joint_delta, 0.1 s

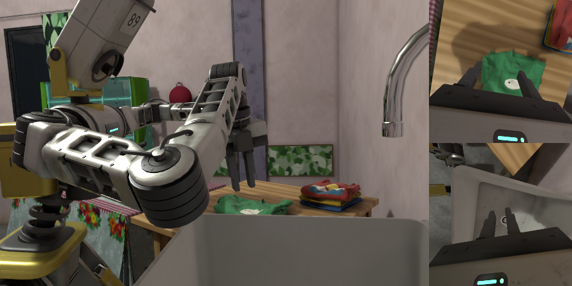R joints 76 40 -54 116 -92 110 -32, 401 -144 233, 12 12 -99, 97 22 14, 22. L joints 109 77 -108 111 69 -85 -99, 446 428 172, 29 31 -91, 72 -69 -1, 77. Torso joints 309. Base. Camera 329 -830 400, 2 99 -12, 100 -3 -5

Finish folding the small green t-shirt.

R500500501500501500500500 L491455503480505512503500 B500500522
